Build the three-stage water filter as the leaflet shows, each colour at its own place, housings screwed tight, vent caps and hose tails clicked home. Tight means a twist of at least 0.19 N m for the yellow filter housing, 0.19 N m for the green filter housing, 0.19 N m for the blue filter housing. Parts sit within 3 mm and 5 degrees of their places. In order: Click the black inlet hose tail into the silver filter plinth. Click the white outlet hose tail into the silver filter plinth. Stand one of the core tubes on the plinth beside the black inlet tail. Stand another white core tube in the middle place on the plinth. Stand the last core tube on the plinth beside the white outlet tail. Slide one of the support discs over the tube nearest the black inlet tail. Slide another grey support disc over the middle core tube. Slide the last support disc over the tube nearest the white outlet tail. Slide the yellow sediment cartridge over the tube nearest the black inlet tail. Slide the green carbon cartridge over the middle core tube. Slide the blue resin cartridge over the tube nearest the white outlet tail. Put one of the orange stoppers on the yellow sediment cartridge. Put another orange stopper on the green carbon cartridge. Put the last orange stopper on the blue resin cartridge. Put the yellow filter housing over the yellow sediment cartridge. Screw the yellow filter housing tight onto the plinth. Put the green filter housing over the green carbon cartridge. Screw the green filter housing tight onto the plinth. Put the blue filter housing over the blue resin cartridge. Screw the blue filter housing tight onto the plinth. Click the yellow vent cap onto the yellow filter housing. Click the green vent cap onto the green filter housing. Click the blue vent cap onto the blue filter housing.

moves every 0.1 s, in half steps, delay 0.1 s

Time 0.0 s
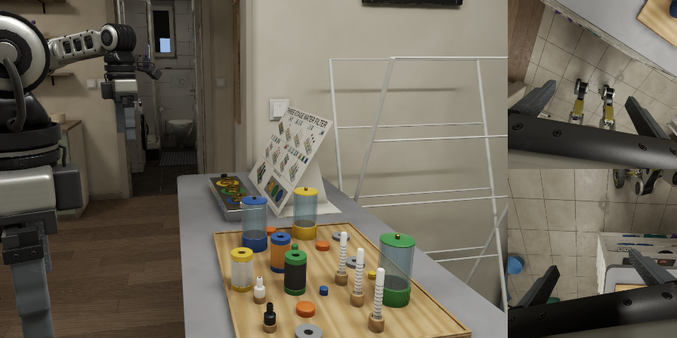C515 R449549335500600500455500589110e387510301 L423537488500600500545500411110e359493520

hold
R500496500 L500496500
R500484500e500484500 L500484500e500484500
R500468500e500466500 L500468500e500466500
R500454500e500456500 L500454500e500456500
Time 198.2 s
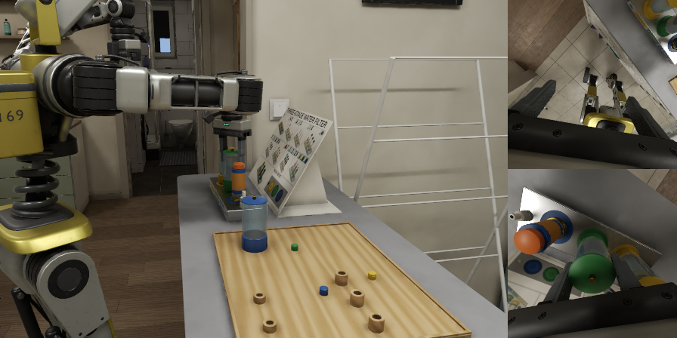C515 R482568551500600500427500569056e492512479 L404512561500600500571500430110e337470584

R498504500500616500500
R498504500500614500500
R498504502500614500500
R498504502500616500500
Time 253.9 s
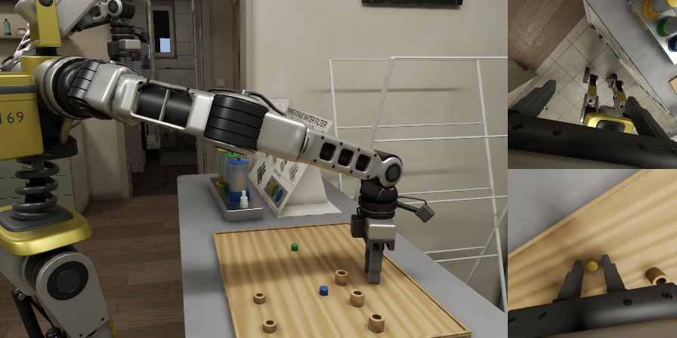C515 R556597430501600500490500400016e492518406 L404512561500600500571500430110e337470584

hold
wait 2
R500470500
R498442504
R489434521500494500500
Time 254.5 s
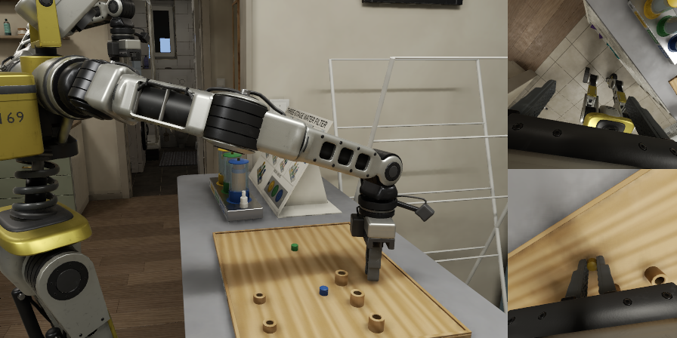C515 R556595430501600500490500400015e492517405 L404512561500600500571500430110e337470584

R475442544500488502500
R463454570500480502500
R454466585500476500500
R450470593500474500500
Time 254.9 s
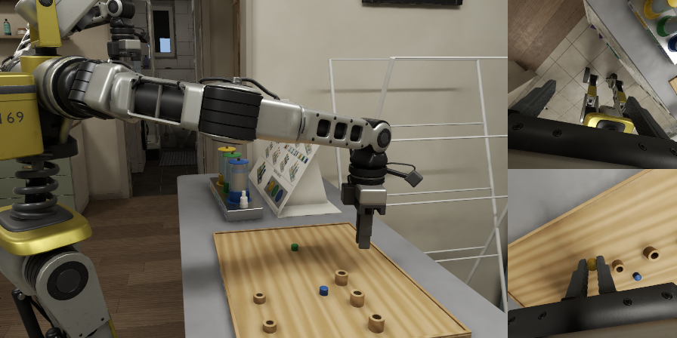C515 R551582439500600500499500400015e490513402 L404512561500600500571500430110e337470584

R447472595500474502500
R449474595500474502500
R449474595500474500500
R448474593500474500500
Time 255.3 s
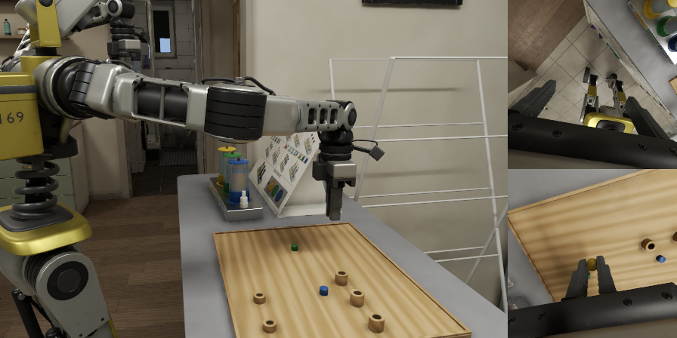C515 R540575459500600500519500402015e492514405 L404512561500600500571500430110e337470584

R448472593502474500500
R450474593500474500500e523504552
R449474595500474502500e524500560
R449474595500474502500
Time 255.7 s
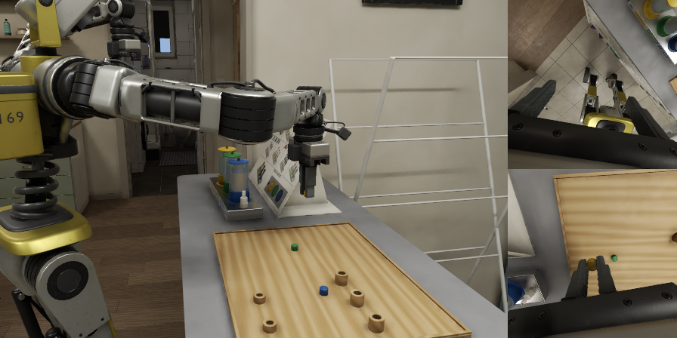C515 R528570480501600500538499407015e497515415 L404512561500600500571500430110e337470584

R450474593500474500500
R450472593502474500500
R448472593502474500500
R447472595500474500500
